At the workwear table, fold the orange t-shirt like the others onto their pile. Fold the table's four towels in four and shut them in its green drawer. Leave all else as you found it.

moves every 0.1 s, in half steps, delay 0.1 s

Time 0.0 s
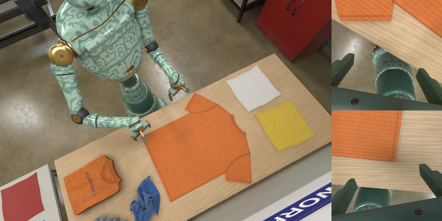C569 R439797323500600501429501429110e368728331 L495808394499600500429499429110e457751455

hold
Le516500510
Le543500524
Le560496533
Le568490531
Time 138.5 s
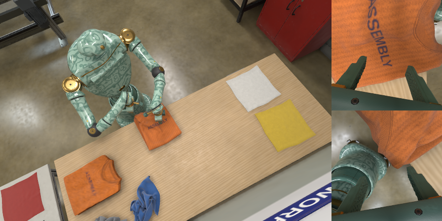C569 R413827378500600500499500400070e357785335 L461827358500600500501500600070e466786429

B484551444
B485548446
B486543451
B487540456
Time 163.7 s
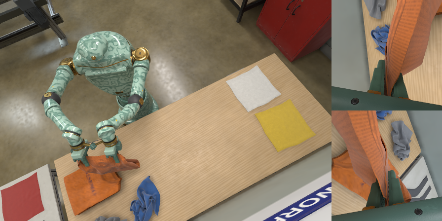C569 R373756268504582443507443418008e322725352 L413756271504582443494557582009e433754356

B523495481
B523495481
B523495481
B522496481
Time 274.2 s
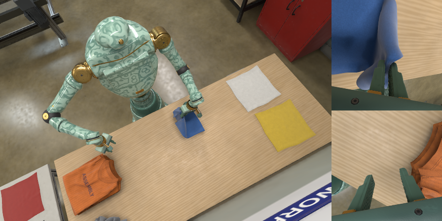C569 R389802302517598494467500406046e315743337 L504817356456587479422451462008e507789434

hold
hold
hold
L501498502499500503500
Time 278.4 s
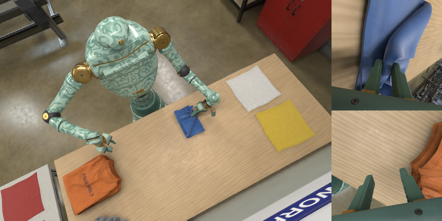C569 R389802302517598494467500406046e315743337 L522840364434568468439427470028e508789431

L503496501499500498500
L512494507501502497500
L522492514504500494500
L528492516504500494500
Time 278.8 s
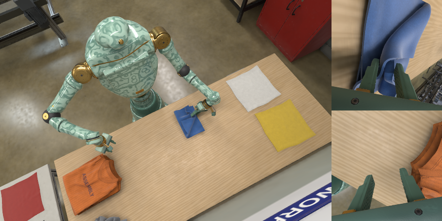C569 R389802302517598494467500406046e315743337 L524839365435569469437428470028e509788433

L529492515504500494500
L528490513503500492500e510494502
L527490514505500491500e506496504
L517482512508500485500
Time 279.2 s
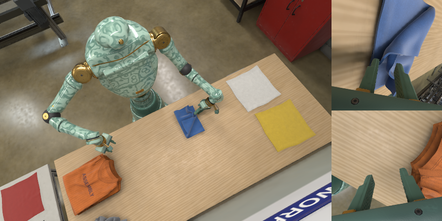C569 R389802302517598494467500406046e315743337 L530837368439574470434432468028e512787434

L510472511511500477500
L505466511513500472500
L503464510513500472500
L503466510514500473500
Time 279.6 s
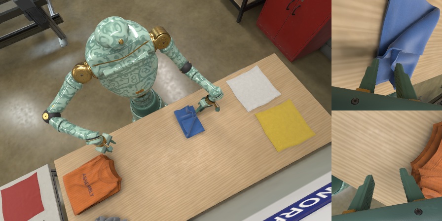C569 R389802302517598494467500406046e315743337 L533831370454586477423449462028e512787440

L502466508512500474500
L504466509514502473500e512494512
L504466509513500476500e514492506
L503478505508500485500
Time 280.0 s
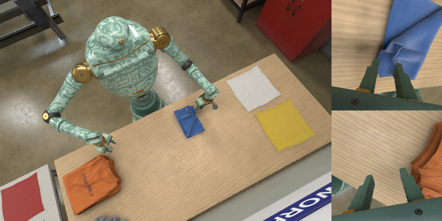C569 R389802302517598494467500406046e315743337 L533823372473595486414470459028e515786442

hold
hold
hold
L476502501500500500493
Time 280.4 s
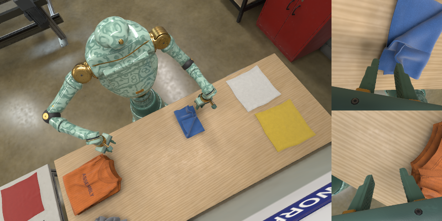C569 R389802302517598494467500406046e315743337 L534822373477597489413474458028e516785442

L452506501501500497486
L441508502
L441508502501500497495e471516509
L441508502501500497500e468516507
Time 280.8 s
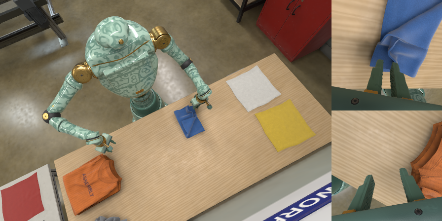C569 R389802302517598494467500406046e315743337 L524823373479597489413476458008e511788445

L441510502503500496492e470514506
L443508501e474512506
L445510500501500497500e471512505
L458526500e467514505
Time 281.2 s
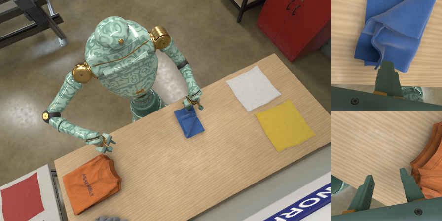C569 R389802302517598494467500406046e315743337 L511825373481598491412479457000e505791446

L471544501e462514505
L478550500e462512505
L480548501e470508508
L497542508496500506500e486504513
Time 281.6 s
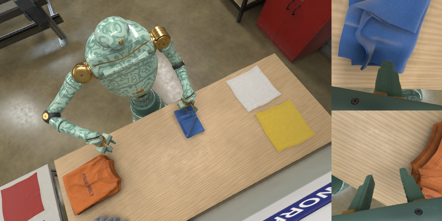C569 R389802302517598494467500406046e315743337 L505834373482598491412480457000e497793447

L517534516494500510500
L530520521495500509500
L535508523497500508500
L534502524497500508500
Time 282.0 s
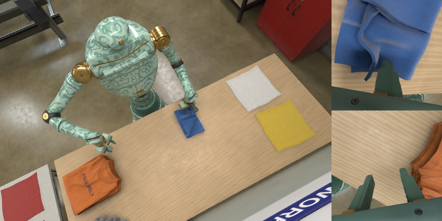C569 R389802302517598494467500406046e315743337 L509841376476596488413473458000e499793452

L535502526496500506500
L536502525496500506500
L536504525496500506500
L534504524e508494512
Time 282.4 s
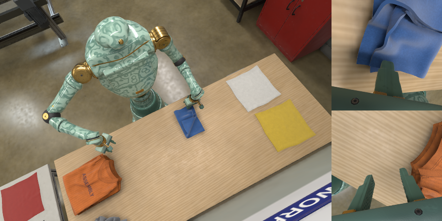C569 R389802302517598494467500406046e315743337 L516841382471595486415467459000e503791456

L534502524e509496509
L535502523500500500500e511494510
L535504523e513492509
L535504523e513492509
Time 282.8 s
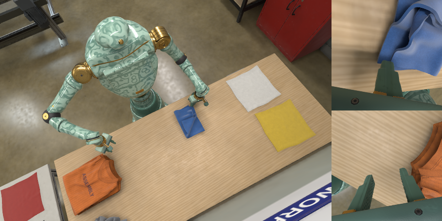C569 R389802302517598494467500406046e315743337 L524842387469594485415466459000e505789458

L535500521501500497500e513492509
L521482512505506491500e514492506
L508464503507510483500
L502456495509510478500
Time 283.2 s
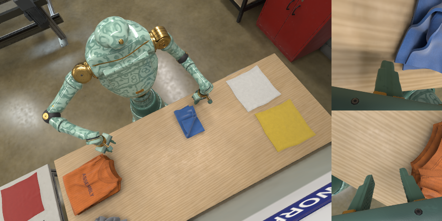C569 R389802302517598494467500406046e315743337 L530840390473596488413471461000e508787459

L500458496508510480500
L501474497506506488500
hold
hold
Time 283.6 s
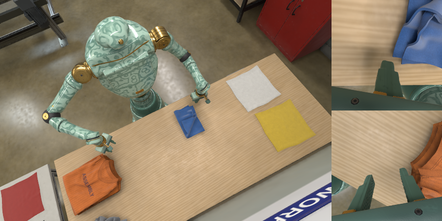C569 R389802302517598494467500406046e315743337 L530833389484599494408483464000e511786459

hold
L476496483500512496500
L454496464501524488500e488512470
L448496456502528486500e484516463
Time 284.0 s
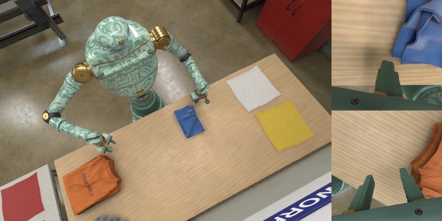C569 R389802302517598494467500406046e315743337 L527833387486599495406486470000e510787456

L448494456502528486500e485514460
L449494458502528486500
L446494457500528487500
L446496457500526487500
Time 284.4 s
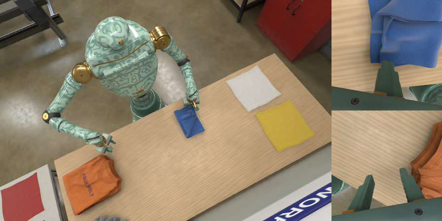C569 R389802302517598494467500406046e315743337 L515832377497600498400497491000e507790448

L446496457500526487500
L446494457501528488500
L450496457502528486500
L463510465499526485500
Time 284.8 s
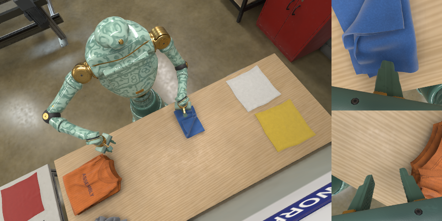C569 R389802302517598494467500406046e315743337 L504831368507600499401507512000e503791438

L474526470496526487500
L481534474496528487500
L486534476496526487500
L500530482496516491500
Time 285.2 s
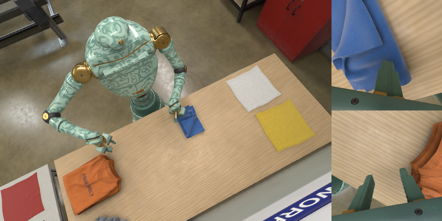C569 R389802302517598494467500406046e315743337 L498836361517598495407518531000e503791434

L514526489
L526516490
L531506487
L533500486499500498500
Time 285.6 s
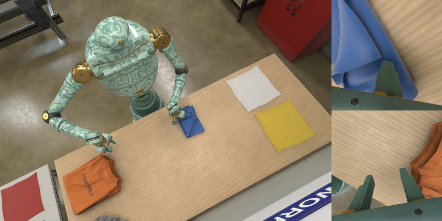C569 R389802302517598494467500406046e315743337 L501841358520598493409521535000e506789432

L533498486
L533498486
L532500484499500498500
L531500485
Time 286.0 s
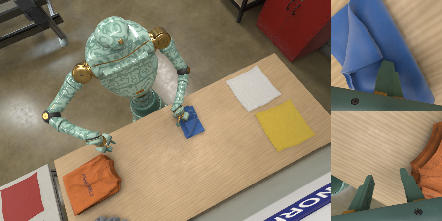C569 R389802302517598494467500406046e315743337 L509841354521598493409522535000e509788430

L531500485499500498500
L531498485
L533500486499500498500
L533500486
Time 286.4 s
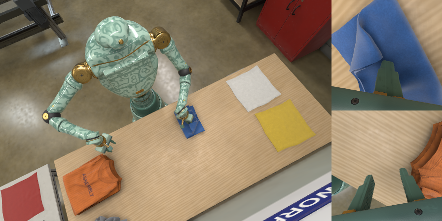C569 R389802302517598494467500406046e315743337 L515841351522597492409523535000e512786427

L532500484499500498500
L535500485
L537500484
L540500485
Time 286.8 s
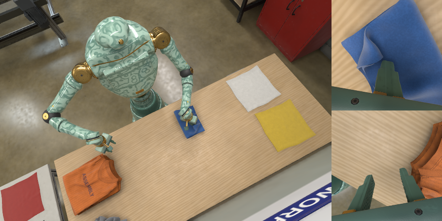C569 R389802302517598494467500406046e315743337 L523842348523597492410524535000e514783424

L540500485
L540500485
L539498484
L537500484
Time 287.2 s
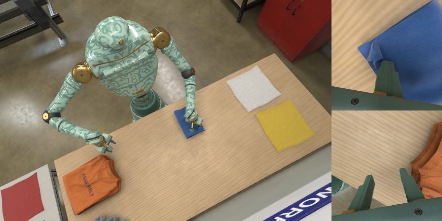C569 R389802302517598494467500406046e315743337 L532842344523597492410524535000e517780420

L540500485
L540500487
L540498487499500503500
L540498485
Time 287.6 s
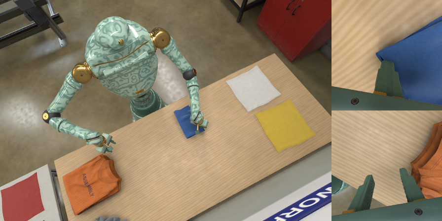C569 R389802302517598494467500406046e315743337 L540842341522597492409524535000e519777416

L540498487501500502500
L540498487501500502500
L539494488501498502500
L532474498502494504500
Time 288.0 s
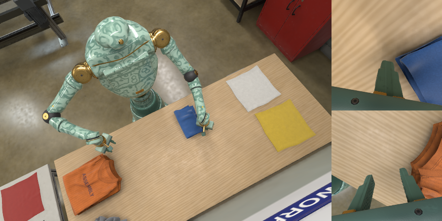C569 R389802302517598494467500406046e315743337 L549842338520598492409521535000e520773410

L523450511502488504500
L519440515500484504500
L516444515500484504500
L510464511501490502500
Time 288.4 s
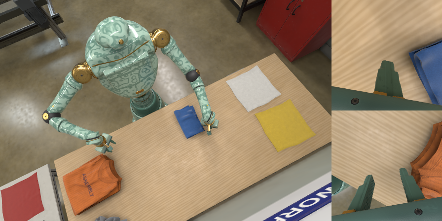C569 R389802302517598494467500406046e315743337 L554832340517598495405518527000e524771412

hold
hold
L500500500
L496500502500502500517
